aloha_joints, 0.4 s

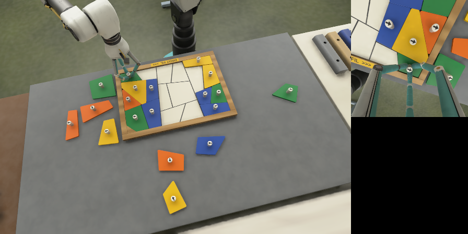R joints 93 126 -77 131 -83 93 -53, 219 -471 30, 1 -1 -100, -53 -85 0, 10, tips 0 -11 198, 9 7 198, -9 7 199. Torso joints 230. Base. Camera 743 -565 700, -33 20 -92, 58 81 -4
[1.626, 2.204, -1.342, 2.286, -1.442, 1.630, -0.925, 0.06, 0.000, -0.011, 0.198, 0.009, 0.007, 0.198, -0.009, 0.007, 0.199, 0.230, 0.000, 0.000, 0.000]

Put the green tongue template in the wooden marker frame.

[1.625, 2.207, -1.347, 2.284, -1.445, 1.626, -0.930, 0.09, 0.000, -0.014, 0.199, 0.012, 0.008, 0.199, -0.012, 0.009, 0.199, 0.230, 0.000, 0.000, 0.000]
